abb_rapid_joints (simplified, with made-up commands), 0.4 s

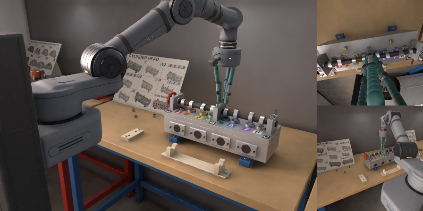R joints 9 13 53 55 -25 85 -80, 665 -199 1008, 0 0 -100, 56 -83 0, 19. Torso joints 821. Base. Camera -322 -613 1359, 76 56 -34, 59 -80 0
MoveAbsJ [8.7,12.5,53.1,55.3,-24.7,84.9,-80.2], v10, fine, tool0;
g_MoveTo 18.9;
Set_torso [821.4];
Set_base [0.0,0.0,0.0];

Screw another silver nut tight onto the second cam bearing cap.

MoveAbsJ [16.5,2.5,52.5,56.3,-24.2,84.7,-129.7], v100, fine, tool0;
Set_base [0.0,-0.2,0.0];
